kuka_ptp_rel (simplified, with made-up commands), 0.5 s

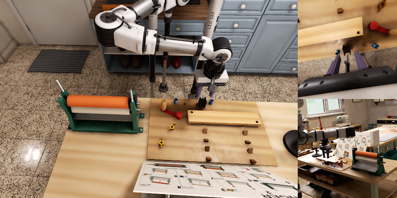R joints 25 90 -98 133 85 -84 86, 502 231 92, 0 0 -100, 38 -93 0, 42. Torso joints 661. Base. Camera 1031 214 707, -55 -25 -80, -38 92 -2

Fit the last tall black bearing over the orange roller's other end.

PTP_REL {A1 -0.40, A2 -0.49, A3 -0.74, A4 -0.23, A5 -0.83, A6 0.21, A7 0.27}
